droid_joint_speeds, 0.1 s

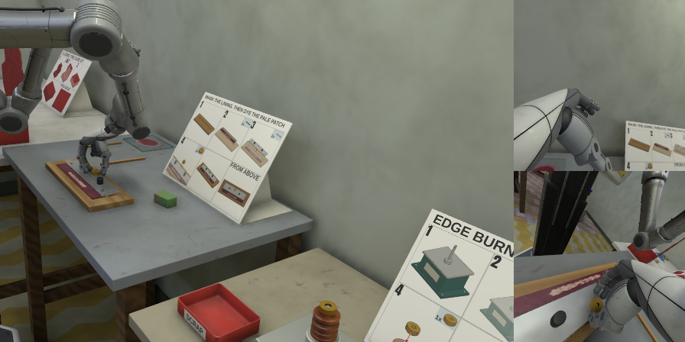R joints 93 44 -128 93 -20 42 60, 500 -88 45, 2 1 -100, -65 76 0, 33, tips 15 26 134, 26 77 135, 7 75 135, -11 43 71. L joints 33 16 -11 133 19 -84 71, 635 111 349, 41 -73 -55, -91 -31 -27, 104, tips 9 10 133, 25 -112 135, 7 -113 135, -11 -113 131. Torso joints 771. Camera 200 -1450 558, 51 79 -34, 86 -51 9

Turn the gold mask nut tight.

[0.11, -0.51, 0.02, -0.53, -0.54, 1.09, -1.04, 0.68, 0.000, 0.000, 0.000, 0.000, 0.000, 0.000, 0.000, 0.000, 0.000, 0.000, 0.000, 0.000, 0.00, 0.00, -0.01, 0.02, -0.01, -0.02, 0.01, 0.00, 0.000, 0.000, 0.000, 0.000, 0.000, 0.000, 0.000, 0.000, 0.000, 0.000, 0.000, 0.000, 0.000]
